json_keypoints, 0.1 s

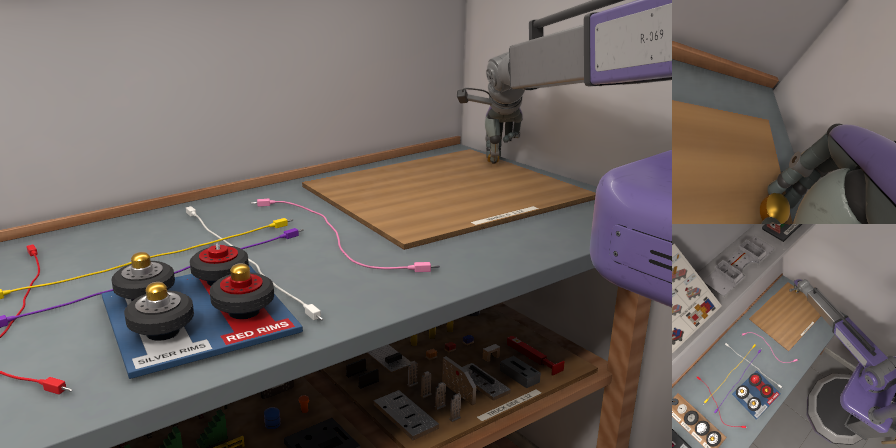R 790 -397 25, 0 0 -100, 70 -72 0, 16, tips 15 31 121, 24 63 123, 6 62 122, -8 31 76, -18 32 68. Base. Camera -196 693 447, 77 -52 -37, -57 -82 -3
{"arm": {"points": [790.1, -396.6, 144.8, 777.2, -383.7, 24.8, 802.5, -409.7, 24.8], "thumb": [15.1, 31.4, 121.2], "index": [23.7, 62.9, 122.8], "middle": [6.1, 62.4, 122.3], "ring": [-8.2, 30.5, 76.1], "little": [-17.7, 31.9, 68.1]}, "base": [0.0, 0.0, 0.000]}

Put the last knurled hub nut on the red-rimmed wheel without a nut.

{"arm": {"points": [790.0, -396.6, 144.7, 782.5, -389.1, 24.7, 797.3, -404.4, 24.7], "thumb": [17.8, 54.0, 112.2], "index": [21.7, 49.9, 119.8], "middle": [5.7, 51.6, 118.0], "ring": [-8.2, 29.5, 72.1], "little": [-15.7, 30.9, 64.1]}}
